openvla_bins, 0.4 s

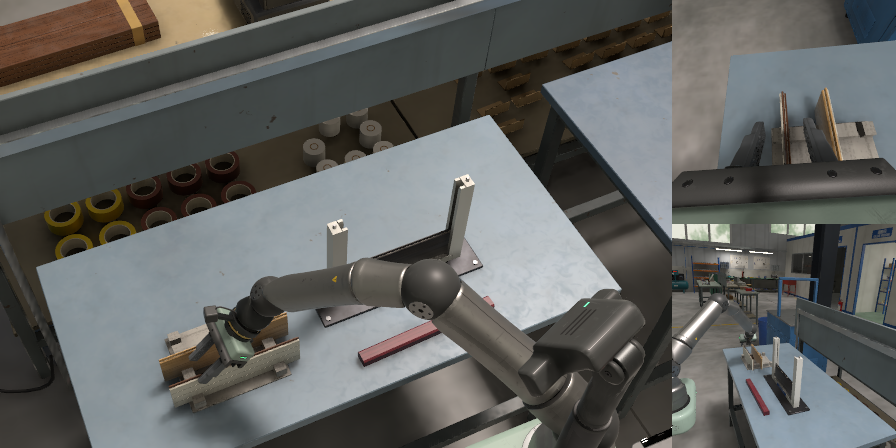R -268 284 1832, -65 66 39, -41 -73 54, 45. Base. Camera 2505, 1 -60 -80

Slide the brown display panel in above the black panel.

127 145 150 127 128 130 103 128 128 128
